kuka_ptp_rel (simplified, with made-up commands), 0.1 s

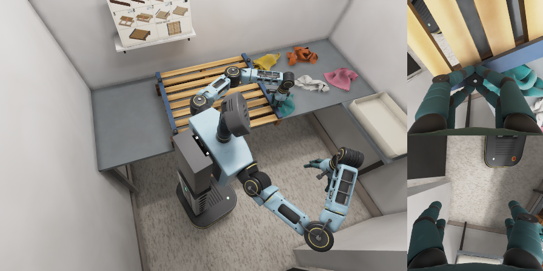R joints 144 80 -116 116 -69 111 128, 362 -350 315, 0 0 -100, 0 100 0, 112, tips 19 -66 131, 19 66 131, -19 66 131, -19 -66 131. L joints 89 23 -85 65 87 -93 -86, 579 130 155, 0 0 -100, 62 78 0, 0, tips 19 8 130, 19 -8 130, -19 -7 130, -19 9 130. Torso joints 677. Base. Camera -258 -314 1245, 26 39 -88, 85 -52 2

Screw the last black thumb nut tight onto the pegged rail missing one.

L: PTP_REL {A1 -0.02, A2 -0.10, A3 0.01, A4 -0.14, A5 0.00, A6 -0.08, A7 -11.97}
L: SET_thumb({thumb_x 0.6, thumb_y -1.2, thumb_z 0.0})
L: SET_index({index_x 0.0, index_y 1.2, index_z -0.6})
